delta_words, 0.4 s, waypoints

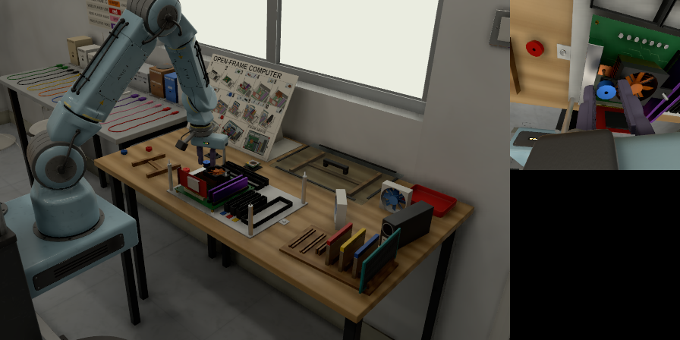R -155 661 1327, 0 100 0, 94 0 -33, 28. Base. Camera 742, 0 46 89, 100 0 0

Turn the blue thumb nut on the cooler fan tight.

R right 1 near 12 ccw 53 B500500500
